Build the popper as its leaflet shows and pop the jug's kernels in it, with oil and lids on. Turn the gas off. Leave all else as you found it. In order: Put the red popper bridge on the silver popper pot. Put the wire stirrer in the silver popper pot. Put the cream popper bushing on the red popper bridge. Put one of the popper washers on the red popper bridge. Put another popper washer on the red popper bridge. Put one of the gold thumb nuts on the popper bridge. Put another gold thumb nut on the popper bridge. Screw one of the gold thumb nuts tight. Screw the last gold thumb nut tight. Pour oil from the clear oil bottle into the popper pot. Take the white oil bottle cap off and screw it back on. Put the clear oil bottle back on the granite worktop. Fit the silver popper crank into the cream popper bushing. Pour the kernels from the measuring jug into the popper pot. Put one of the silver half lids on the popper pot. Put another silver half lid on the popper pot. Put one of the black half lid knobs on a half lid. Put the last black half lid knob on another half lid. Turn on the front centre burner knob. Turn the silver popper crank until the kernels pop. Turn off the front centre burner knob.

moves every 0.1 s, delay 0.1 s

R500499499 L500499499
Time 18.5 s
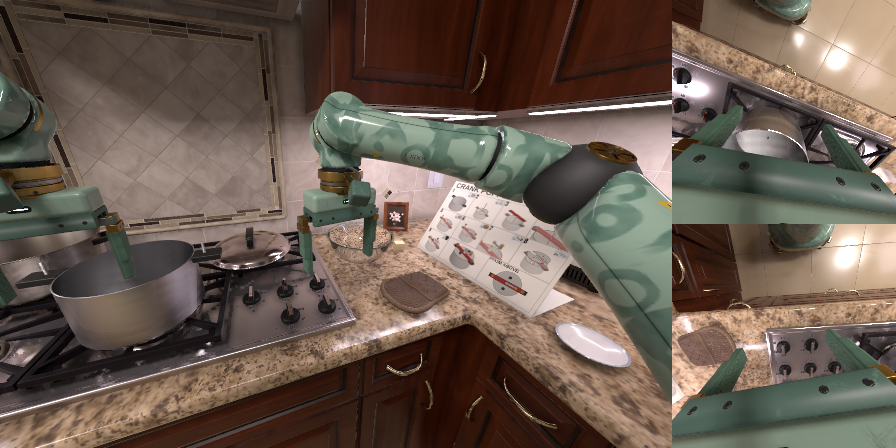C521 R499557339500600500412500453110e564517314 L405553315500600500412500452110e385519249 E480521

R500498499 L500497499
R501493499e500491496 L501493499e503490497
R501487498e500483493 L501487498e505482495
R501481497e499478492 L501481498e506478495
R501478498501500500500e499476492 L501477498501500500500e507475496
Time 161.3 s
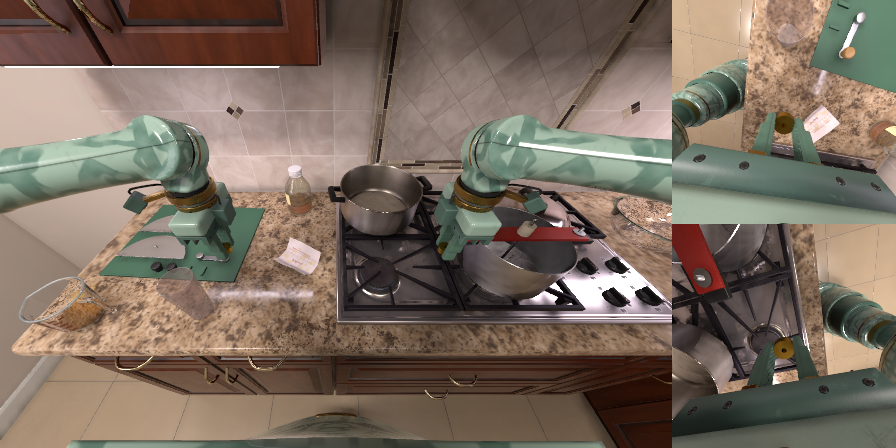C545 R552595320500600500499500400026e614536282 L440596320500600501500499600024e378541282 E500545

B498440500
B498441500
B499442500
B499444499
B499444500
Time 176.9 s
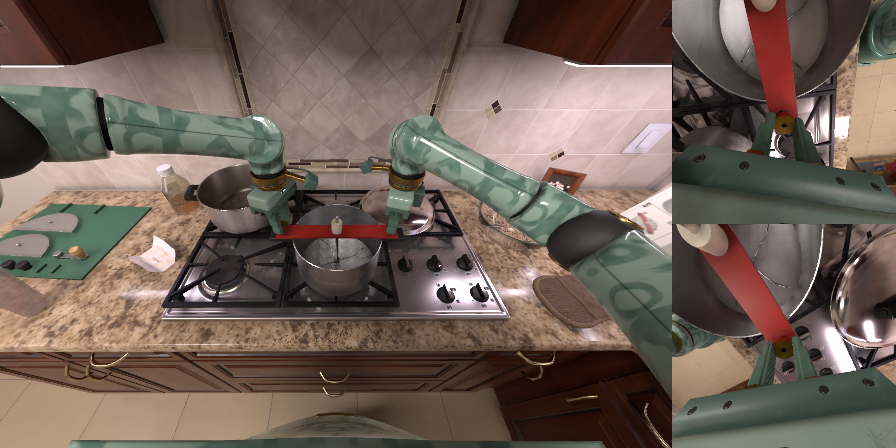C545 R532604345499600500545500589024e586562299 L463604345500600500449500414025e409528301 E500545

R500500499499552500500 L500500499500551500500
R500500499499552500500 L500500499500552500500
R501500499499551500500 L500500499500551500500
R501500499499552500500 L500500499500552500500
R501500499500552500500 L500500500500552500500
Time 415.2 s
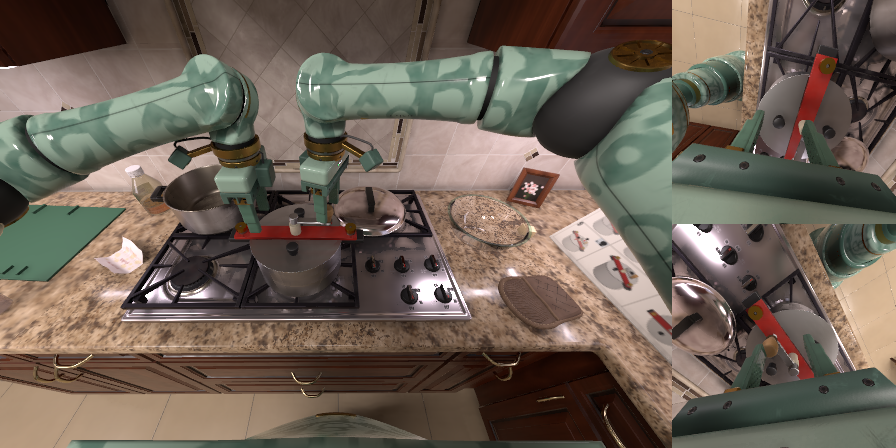C545 R499583338500600501455500411053e562521304 L463582332500600499501501600054e400539299 E500545

R553499517500526500500 L546490521
R554501517499526499503 L548491521501500499503
R554506517499527499500 L548491521501500499500
R551512515500527500500 L544492519
R543525511500526500500 L528498512501501500500
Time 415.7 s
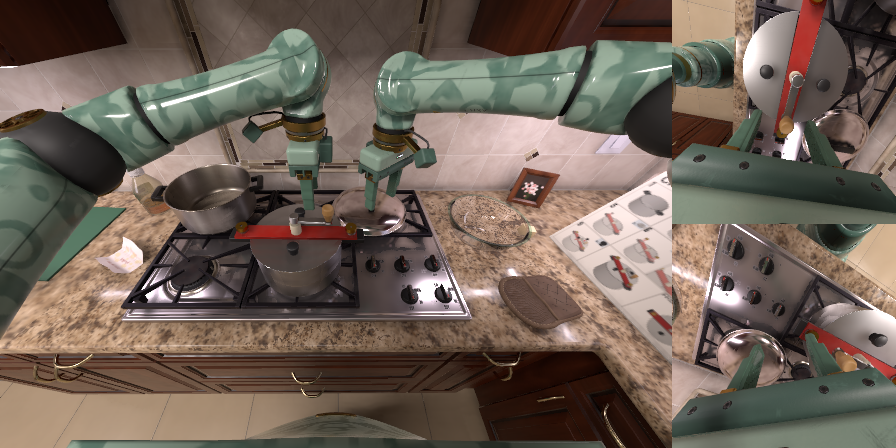C545 R527585347500600500418500443059e581521300 L488577343500600499502501600060e427535307 E500545

R534538507500524499500 L510504504
R525548504500521499500 L499505501
R518551501501518500500 L498502500501500499500
R515553500501517500500
R516554499500517500500
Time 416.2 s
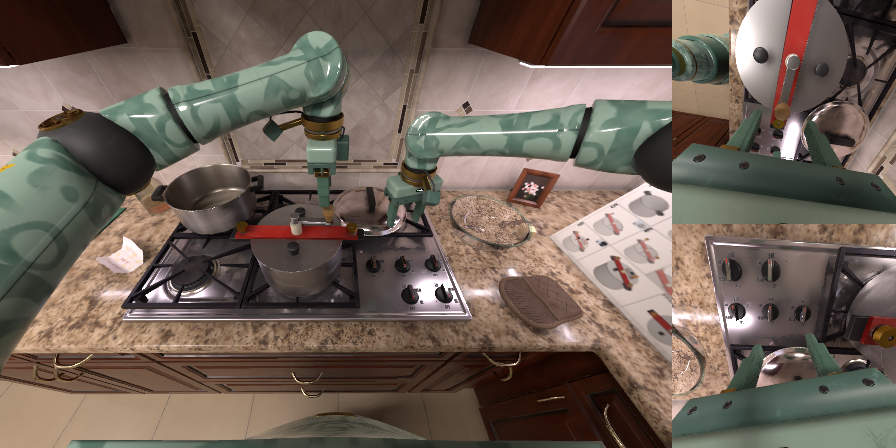C545 R541610350500600500402500479059e588533300 L490579344500600500503500600060e430536307 E500545

R516553500500517500500e503525501
R514551500501516500500e500524502
R508538500501510500500
R502523500
R500509500
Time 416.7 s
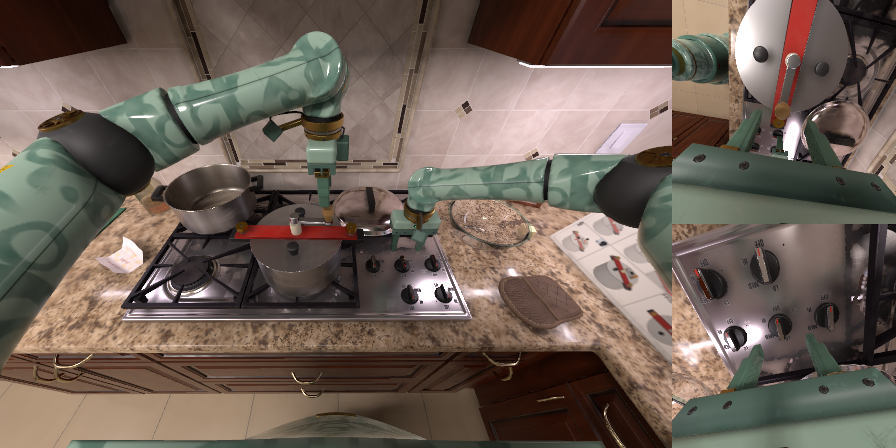C545 R547633350500600500400500500059e588544301 L490579344500600500503500600060e429536307 E500545

hold
hold
hold
hold
hold
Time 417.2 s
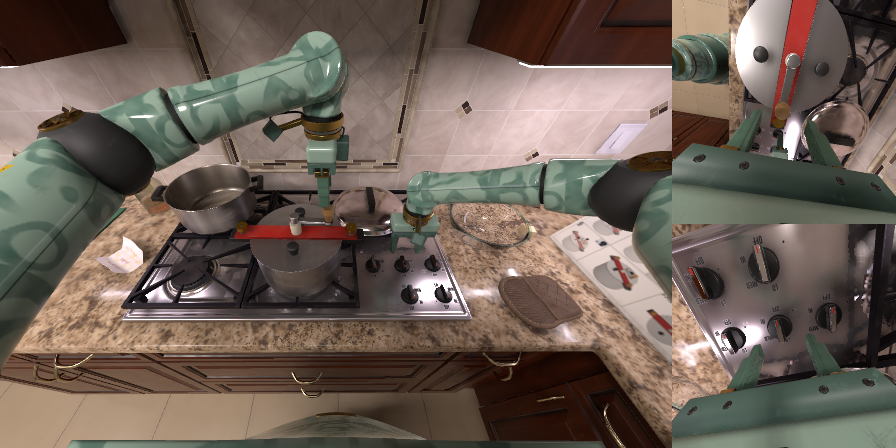C545 R547633350500600500400500500059e588544301 L490579344500600500503500600060e430536307 E500545

hold
hold
hold
hold
hold
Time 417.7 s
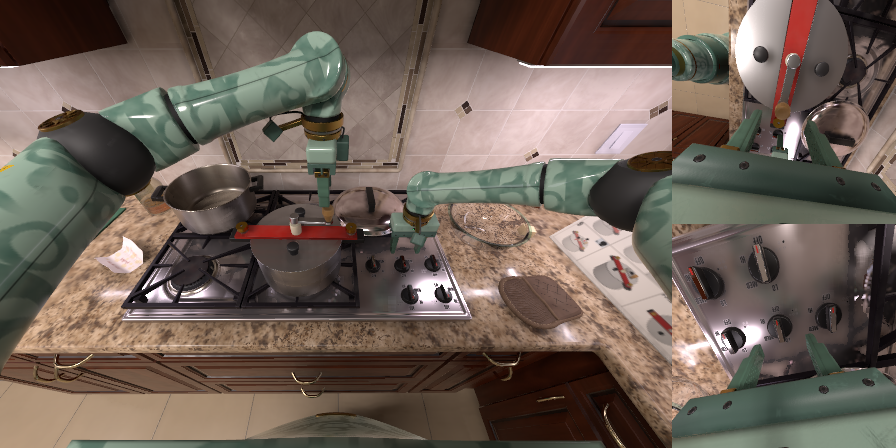C545 R547633350500600500400500500059e588544301 L490579344500600500503500600060e430536307 E500545

hold
R500500499
hold
hold
hold
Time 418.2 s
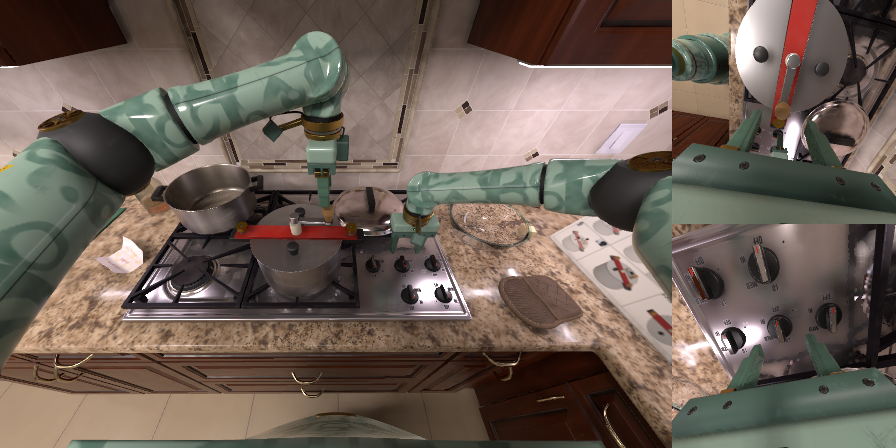C545 R547634350500600500400500500059e588544301 L490579344500600500503500600060e430536307 E500545

hold
hold
hold
hold
hold
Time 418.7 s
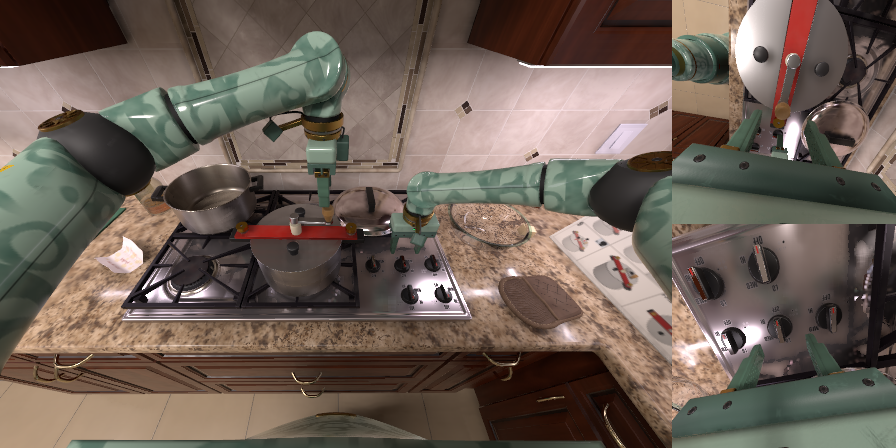C545 R547634350500600500400500500059e588544301 L490579344500600500503500600060e430536307 E500545

hold
hold
hold
hold
hold
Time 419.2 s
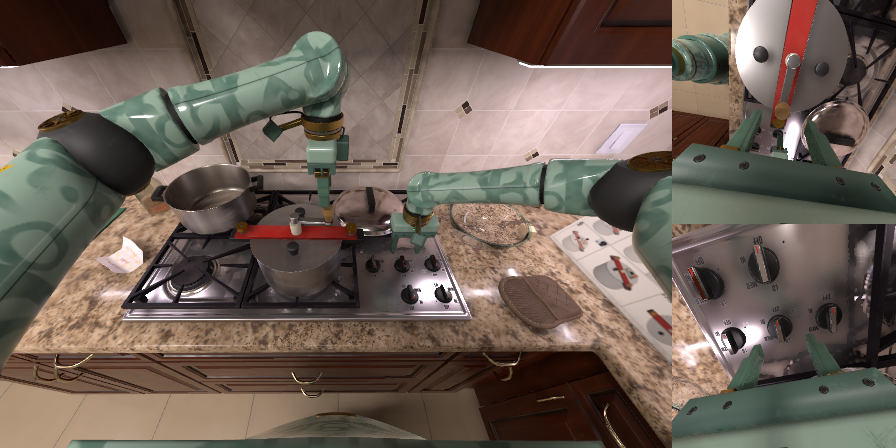C545 R547634350500600500400500500059e588544301 L490579344500600500503500600060e430536307 E500545

hold
hold
hold
hold
hold
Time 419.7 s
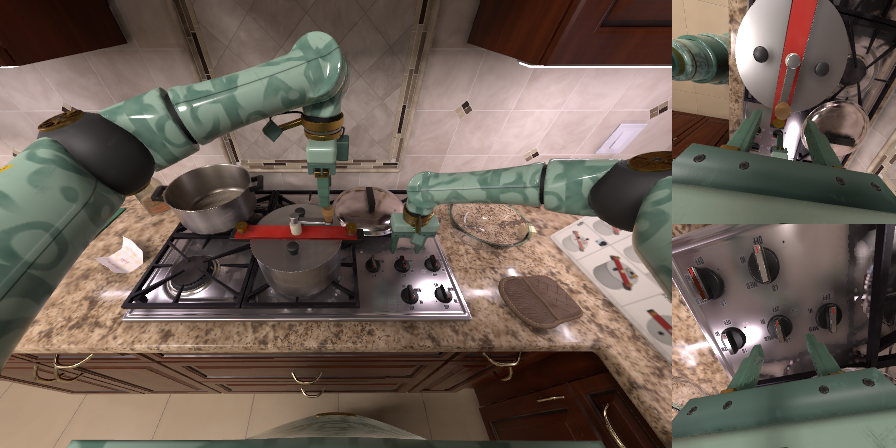C545 R547634350500600500400500500059e588544301 L490579344500600500503500600060e430536307 E500545

hold
hold
hold
hold
hold
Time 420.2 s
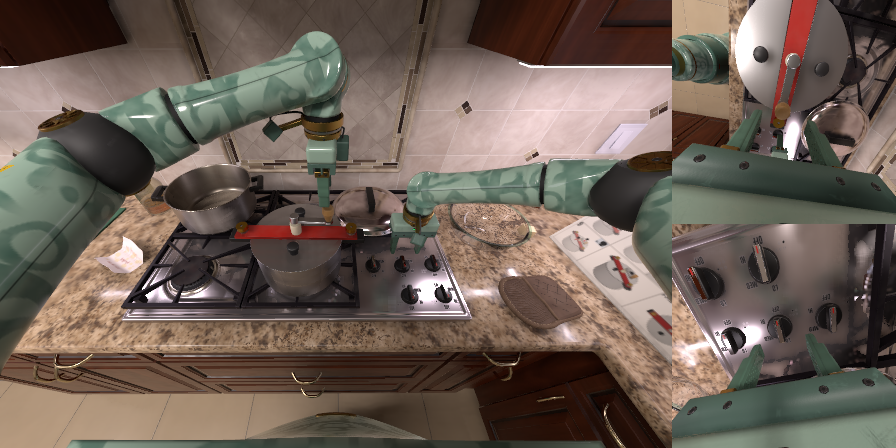C545 R547634350500600500400500500059e588544301 L490579344500600500503500600060e430536307 E500545

hold
hold
hold
hold
hold
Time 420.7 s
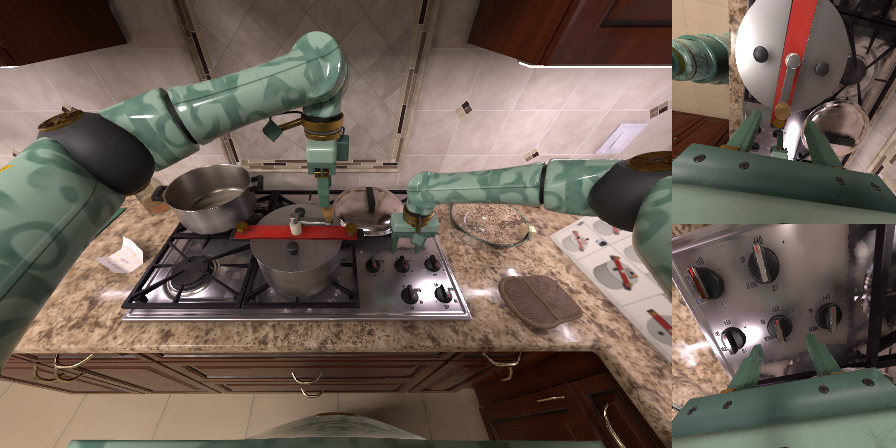C545 R547634350500600500400500500059e588544301 L490579344500600500503500600060e430536307 E500545

hold
hold
hold
hold
hold
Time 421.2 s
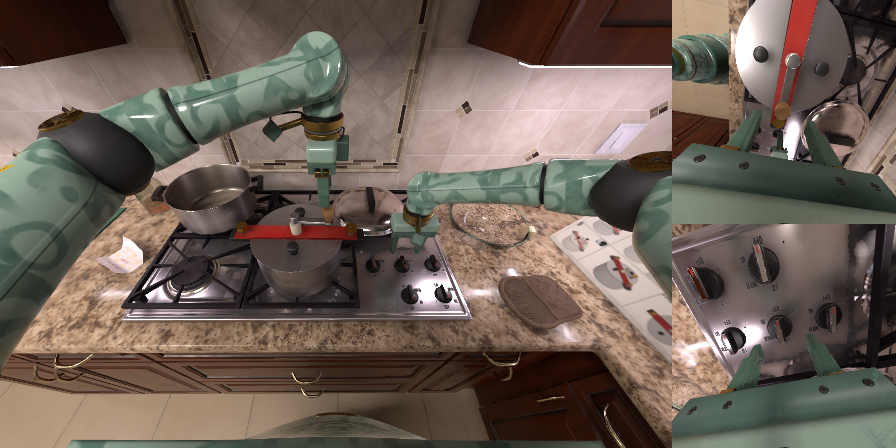C545 R547634350500600500400500500059e588544301 L490579344500600500503500600060e430536307 E500545

hold
hold
hold
hold
hold
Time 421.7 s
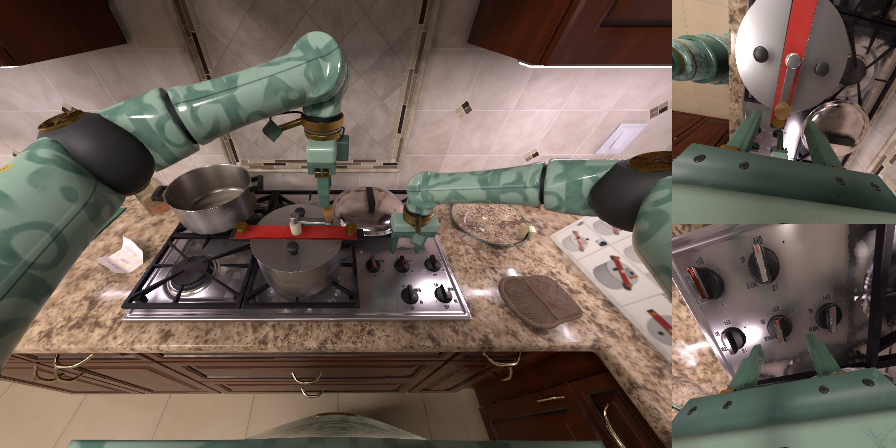C545 R547634350500600500400500500059e588544301 L490579344500600500503500600060e430536307 E500545

hold
hold
hold
hold
hold
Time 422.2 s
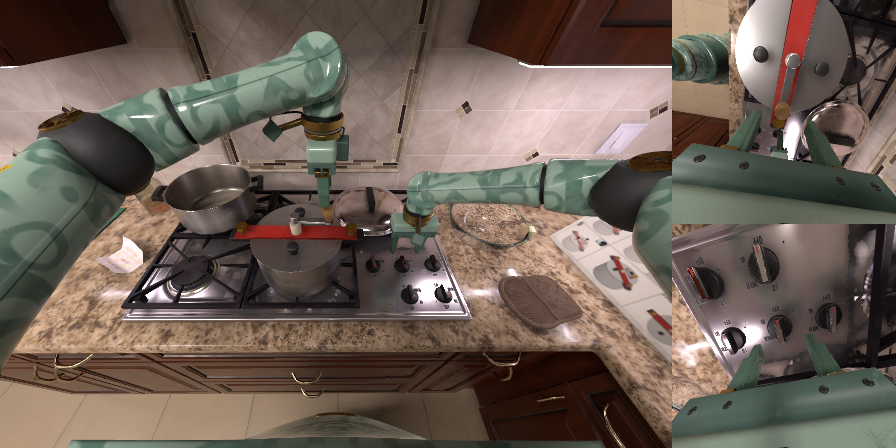C545 R547634350500600500400500500059e588544301 L490579344500600500503500600060e430536307 E500545

hold
hold
hold
hold
hold
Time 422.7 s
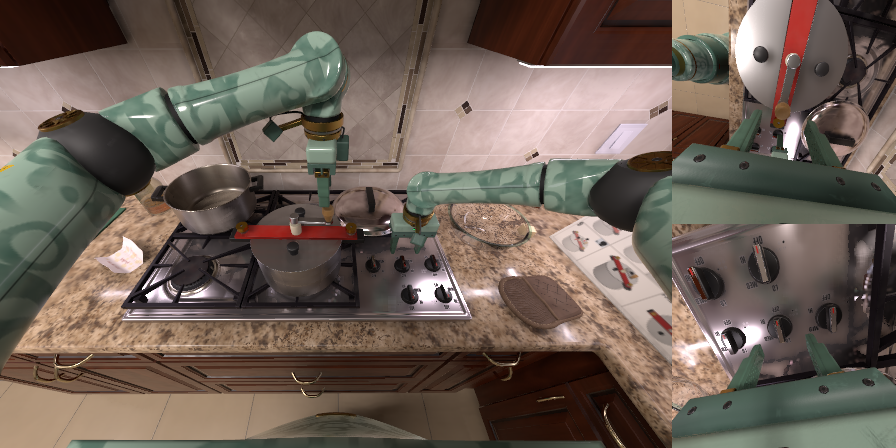C545 R547634350500600500400500500059e588544301 L490579344500600500503500600060e430536307 E500545

hold
hold
hold
hold
hold
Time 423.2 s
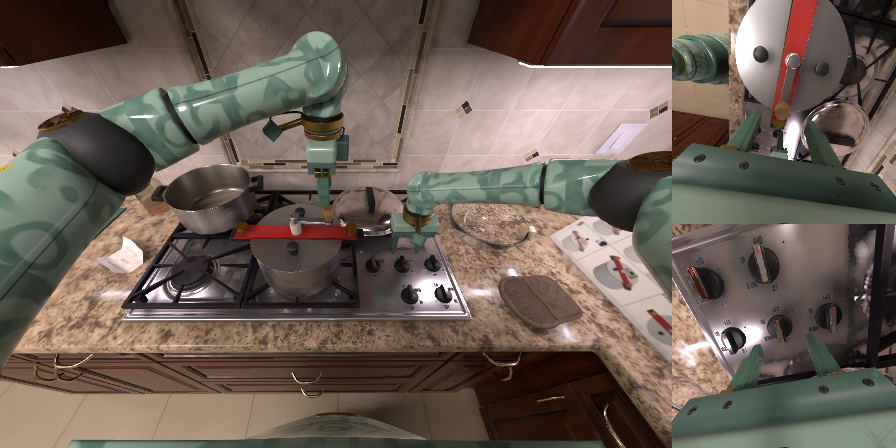C545 R547634350500600500400500500059e588544301 L490579344500600500503500600060e430536307 E500545

hold
hold
hold
hold
hold
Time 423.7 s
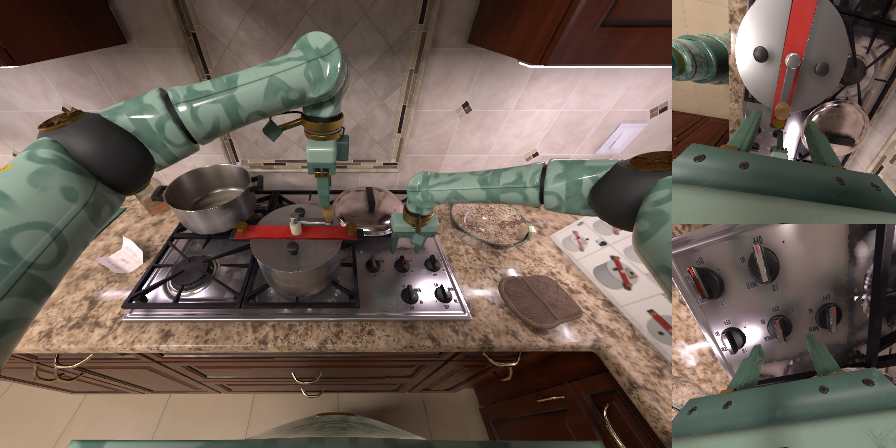C545 R547634350500600500400500500059e588544301 L490579344500600500503500600060e430536307 E500545

hold
hold
hold
hold
hold
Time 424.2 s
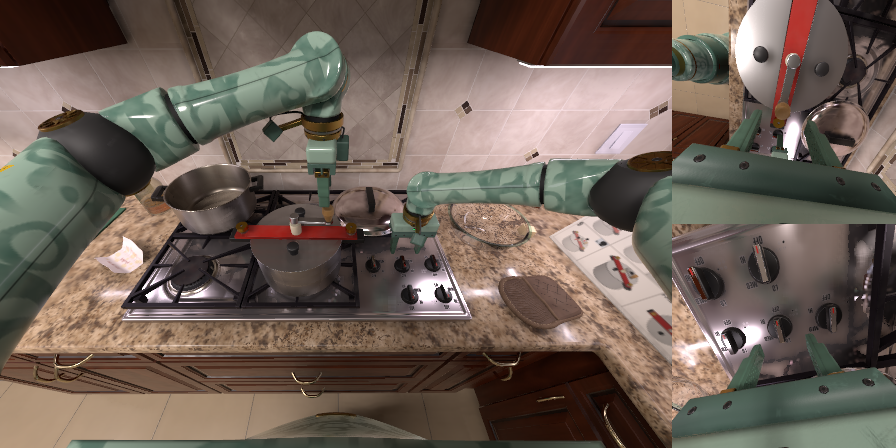C545 R547634350500600500400500500059e588544301 L490579344500600500503500600060e430536307 E500545

hold
hold
hold
hold
hold
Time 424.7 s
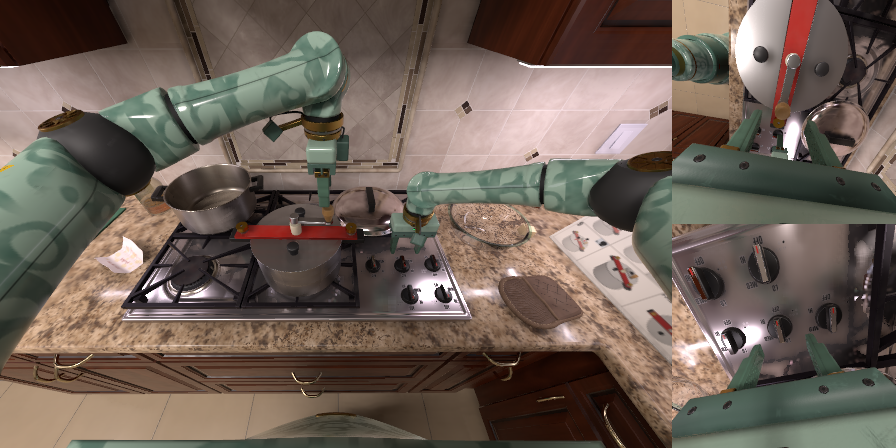C545 R547634350500600500400500500059e588544301 L490579344500600500503500600060e430536307 E500545

hold
hold
hold
hold
hold
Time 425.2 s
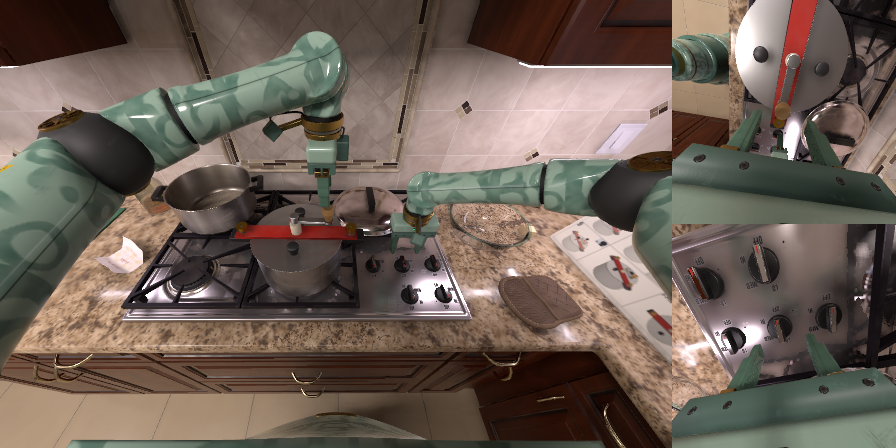C545 R547634350500600500400500500059e588544301 L490579344500600500503500600060e430536307 E500545

hold
hold
hold
hold
hold
